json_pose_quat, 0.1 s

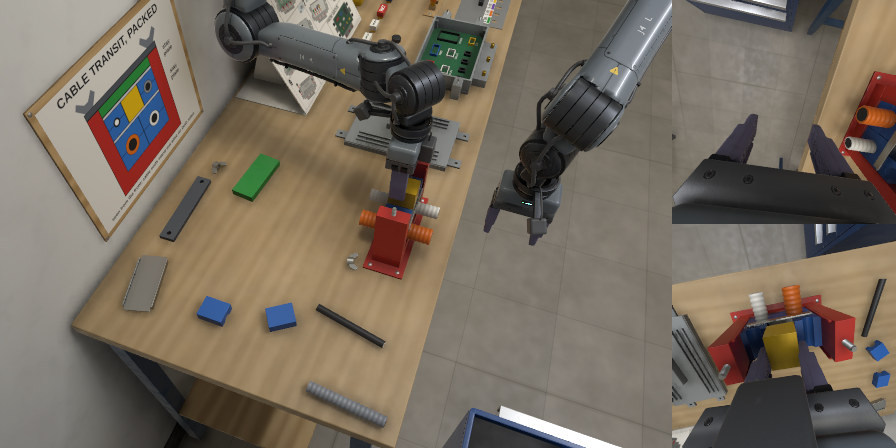R 359 -85 148, 8 -4 -100, 81 -57 9, 39. L 490 81 120, 0 0 -100, -58 -81 0, 70. Base. Camera 925 -366 894, -56 15 -81, 27 96 0
{"right": {"position": [0.359, -0.085, 0.148], "rotation": [0.039, 0.886, 0.461, 0.027], "gripper": 0.039}, "left": {"position": [0.490, 0.081, 0.120], "rotation": [0.001, 0.952, -0.305, -0.001], "gripper": 0.070}, "base": [0.000, 0.000, 0.000]}

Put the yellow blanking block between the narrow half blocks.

{"right": {"position": [0.361, -0.086, 0.140], "rotation": [0.001, 0.887, 0.462, 0.018], "gripper": 0.029}, "left": {"position": [0.489, 0.081, 0.120]}}
